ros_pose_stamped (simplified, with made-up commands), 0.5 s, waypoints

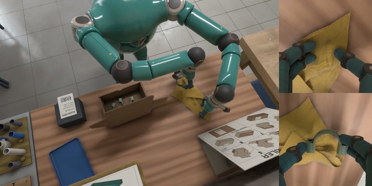R 435 169 836, 1 0 -100, -98 -18 -1, 58, tips 0 -39 145, 12 30 146, -12 42 147. L 608 221 797, 0 0 -100, 64 -77 0, 29, tips 0 23 146, 12 -23 147, -12 -23 147. Base. Camera 715 -179 1646, -33 13 -93, 33 94 1
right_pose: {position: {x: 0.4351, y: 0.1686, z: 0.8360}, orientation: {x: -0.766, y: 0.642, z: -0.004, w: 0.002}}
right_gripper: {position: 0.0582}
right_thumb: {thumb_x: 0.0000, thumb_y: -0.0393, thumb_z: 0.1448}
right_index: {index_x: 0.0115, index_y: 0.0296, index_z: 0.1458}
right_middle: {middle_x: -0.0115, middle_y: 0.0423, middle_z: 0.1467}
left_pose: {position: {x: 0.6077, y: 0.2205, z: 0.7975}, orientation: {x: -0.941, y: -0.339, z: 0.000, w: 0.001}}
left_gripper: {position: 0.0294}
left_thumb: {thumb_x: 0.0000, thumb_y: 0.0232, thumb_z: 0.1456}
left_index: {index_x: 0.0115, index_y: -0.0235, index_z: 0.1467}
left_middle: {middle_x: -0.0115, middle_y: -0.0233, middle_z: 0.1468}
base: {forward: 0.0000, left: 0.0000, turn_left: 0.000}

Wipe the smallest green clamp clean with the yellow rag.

right_pose: {position: {x: 0.4511, y: 0.1715, z: 0.8353}, orientation: {x: -0.818, y: 0.575, z: -0.003, w: -0.001}}
right_gripper: {position: 0.0432}
right_thumb: {thumb_x: 0.0000, thumb_y: -0.0054, thumb_z: 0.1360}
right_index: {index_x: 0.0115, index_y: 0.0111, index_z: 0.1409}
right_middle: {middle_x: -0.0115, middle_y: 0.0133, middle_z: 0.1414}
left_pose: {position: {x: 0.6097, y: 0.2213, z: 0.7814}, orientation: {x: -0.941, y: -0.338, z: 0.004, w: 0.002}}
left_gripper: {position: 0.0350}
left_thumb: {thumb_x: 0.0000, thumb_y: 0.0292, thumb_z: 0.1466}
left_index: {index_x: 0.0115, index_y: -0.0225, index_z: 0.1477}
left_middle: {middle_x: -0.0115, middle_y: -0.0230, middle_z: 0.1471}
base: {forward: 0.0001, left: 0.0001, turn_left: 0.000}
